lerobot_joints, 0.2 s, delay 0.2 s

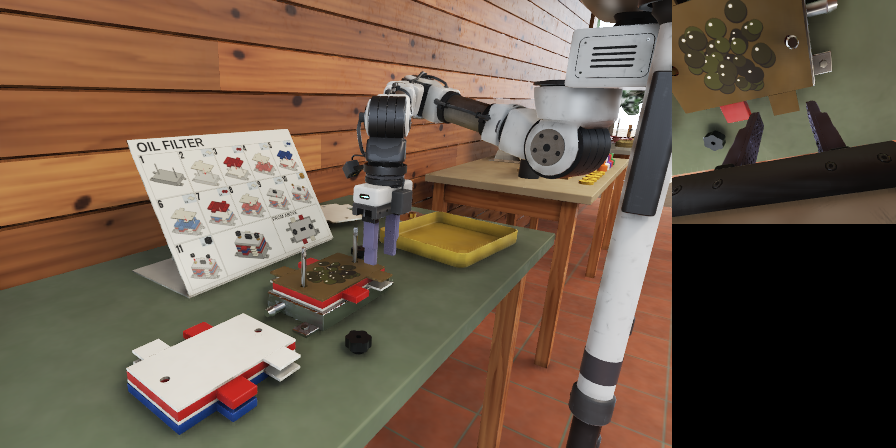R joints 21 102 -86 137 101 -83 117, 453 246 92, 0 1 -100, 0 -100 -1, 51. Torso joints 590. Base. Camera 96 832 346, 59 -76 -29, -79 -62 2
{"j1.pos": 20.9, "j2.pos": 102.1, "j3.pos": -86.1, "j4.pos": 137.4, "j5.pos": 100.8, "j6.pos": -83.2, "j7.pos": 116.6, "grip.pos": 46, "t1.pos": 590.1, "forward.pos": 0.0, "left.pos": 0.0, "turn_left.pos": 0.0}

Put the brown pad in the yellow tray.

{"j1.pos": 20.1, "j2.pos": 101.8, "j3.pos": -87.8, "j4.pos": 137.2, "j5.pos": 99.7, "j6.pos": -83.2, "j7.pos": 117.1, "grip.pos": 46, "t1.pos": 590.1, "forward.pos": 0.0, "left.pos": 0.0, "turn_left.pos": 0.0}
